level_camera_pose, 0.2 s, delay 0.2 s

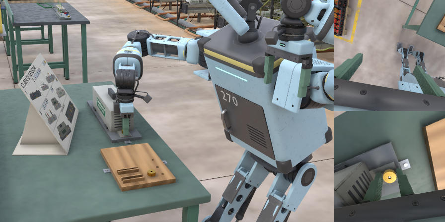R -134 718 1623, 0 100 0, 20 0 -98, 31. L 311 352 1109, 0 100 0, -51 0 86, 110. Base. Camera 754, 1 36 93, 100 -4 0
R467679656500600500520500402031 L578588527500600500449500586110 B500500500

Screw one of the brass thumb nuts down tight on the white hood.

R467679656500600500590500457031
